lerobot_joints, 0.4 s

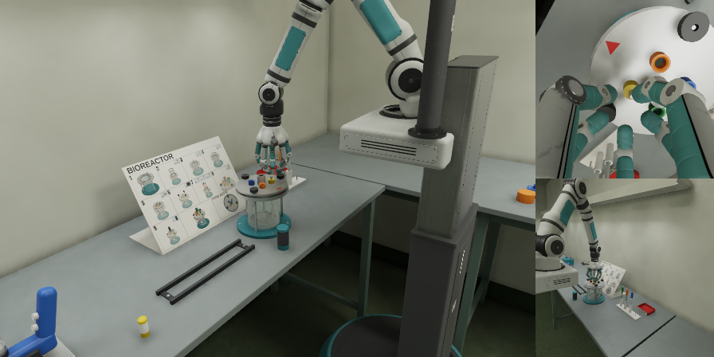R joints -26 25 128 1 27 40, 423 183 213, 0 0 -100, 97 -24 0, 36, tips 0 -26 146, 25 -8 147, 15 21 147, -15 21 146, -25 -8 147. Torso joints 859. Base. Camera -311 1147 673, 57 -73 -38, -79 -61 -4
{"j1.pos": -26.4, "j2.pos": 25.4, "j3.pos": 127.8, "j4.pos": 0.6, "j5.pos": 26.5, "j6.pos": 39.8, "grip.pos": 23, "thumb_x.pos": 0.0, "thumb_y.pos": -26.2, "thumb_z.pos": 146.3, "index_x.pos": 24.6, "index_y.pos": -8.3, "index_z.pos": 146.8, "middle_x.pos": 15.1, "middle_y.pos": 20.9, "middle_z.pos": 146.7, "ring_x.pos": -15.1, "ring_y.pos": 21.4, "ring_z.pos": 146.3, "little_x.pos": -24.6, "little_y.pos": -8.0, "little_z.pos": 146.8, "t1.pos": 859.1, "forward.pos": 0.0, "left.pos": 0.0, "turn_left.pos": 0.0}

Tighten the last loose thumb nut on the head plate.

{"j1.pos": -29.5, "j2.pos": 26.2, "j3.pos": 125.5, "j4.pos": 0.5, "j5.pos": 28.2, "j6.pos": -1.6, "grip.pos": 23, "thumb_x.pos": 0.0, "thumb_y.pos": -25.6, "thumb_z.pos": 146.5, "index_x.pos": 24.8, "index_y.pos": -8.2, "index_z.pos": 146.7, "middle_x.pos": 15.2, "middle_y.pos": 20.6, "middle_z.pos": 146.7, "ring_x.pos": -15.3, "ring_y.pos": 21.4, "ring_z.pos": 146.3, "little_x.pos": -24.7, "little_y.pos": -8.2, "little_z.pos": 146.8, "t1.pos": 859.1, "forward.pos": -0.1, "left.pos": 0.1, "turn_left.pos": 0.0}
